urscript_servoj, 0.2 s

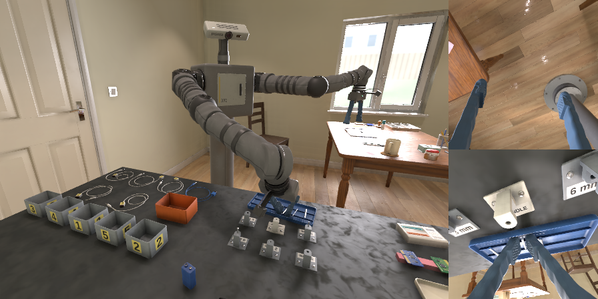R joints 75 17 -94 25 -88 101 -142, 655 -176 22, -21 50 -84, -92 -39 0, 10. L joints 86 3 79 87 51 126 47, 441 615 204, 0 0 -100, 0 -100 0, 124. Camera 1030 -643 407, -80 51 -30, 54 84 0
servoj([1.3158, 0.2917, -1.6426, 0.4364, -1.5352, 1.7701, -2.4780]) # right
rq_move(234) # right
servoj([1.4942, 0.0440, 1.3812, 1.5240, 0.8854, 2.1934, 0.8163]) # left
rq_move(0) # left

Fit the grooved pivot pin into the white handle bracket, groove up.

servoj([1.3162, 0.3013, -1.6387, 0.4601, -1.5351, 1.7539, -2.4604]) # right
rq_move(255) # right
